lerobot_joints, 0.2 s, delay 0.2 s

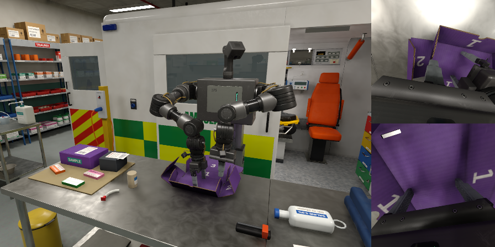R joints 86 5 -110 88 -62 -2 84, 496 -18 16, 0 12 -99, -100 2 0, 104. L joints 96 13 -108 92 -70 6 -13, 535 98 103, 1 -5 -100, -3 -100 5, 0. Torso joints 835. Base. Camera 1427 313 586, -88 -39 -26, -40 92 -1
{"right_j1.pos": 86.1, "right_j2.pos": 5.0, "right_j3.pos": -110.4, "right_j4.pos": 88.1, "right_j5.pos": -62.5, "right_j6.pos": -2.4, "right_j7.pos": 83.8, "right_grip.pos": 94, "left_j1.pos": 96.5, "left_j2.pos": 13.4, "left_j3.pos": -108.3, "left_j4.pos": 91.8, "left_j5.pos": -70.4, "left_j6.pos": 5.9, "left_j7.pos": -13.0, "left_grip.pos": 0, "t1.pos": 834.5, "forward.pos": 0.0, "left.pos": 0.0, "turn_left.pos": 0.0}

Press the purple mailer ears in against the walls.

{"right_j1.pos": 85.6, "right_j2.pos": 5.1, "right_j3.pos": -110.5, "right_j4.pos": 87.6, "right_j5.pos": -61.9, "right_j6.pos": -2.8, "right_j7.pos": 83.5, "right_grip.pos": 94, "left_j1.pos": 99.7, "left_j2.pos": 16.1, "left_j3.pos": -109.6, "left_j4.pos": 114.9, "left_j5.pos": -68.2, "left_j6.pos": 1.1, "left_j7.pos": 6.0, "left_grip.pos": 0, "t1.pos": 835.9, "forward.pos": 0.0, "left.pos": 0.0, "turn_left.pos": 0.0}
